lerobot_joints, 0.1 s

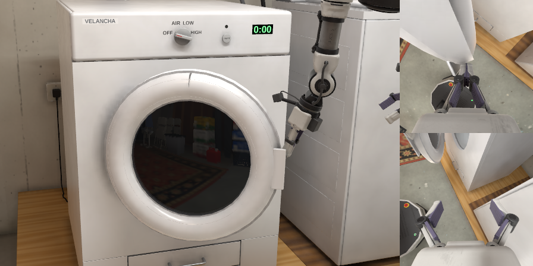R joints 102 10 93 106 -44 -2, 609 -180 867, 41 64 -65, 90 -41 16, 96. L joints 102 -21 94 84 16 150, 546 173 799, 24 28 -93, 59 -81 -9, 0. Torso joints 758. Camera -724 837 1267, 91 -29 -29, -30 -95 2
{"right_j1.pos": 102.0, "right_j2.pos": 10.2, "right_j3.pos": 93.3, "right_j4.pos": 105.8, "right_j5.pos": -44.4, "right_j6.pos": -2.4, "right_grip.pos": 100, "left_j1.pos": 101.5, "left_j2.pos": -20.6, "left_j3.pos": 94.4, "left_j4.pos": 84.2, "left_j5.pos": 16.2, "left_j6.pos": 150.5, "left_grip.pos": 0, "t1.pos": 757.6}

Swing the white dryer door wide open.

{"right_j1.pos": 102.0, "right_j2.pos": 10.1, "right_j3.pos": 93.2, "right_j4.pos": 105.9, "right_j5.pos": -44.4, "right_j6.pos": -2.3, "right_grip.pos": 100, "left_j1.pos": 101.5, "left_j2.pos": -20.4, "left_j3.pos": 94.4, "left_j4.pos": 86.4, "left_j5.pos": 16.5, "left_j6.pos": 147.9, "left_grip.pos": 0, "t1.pos": 757.6}
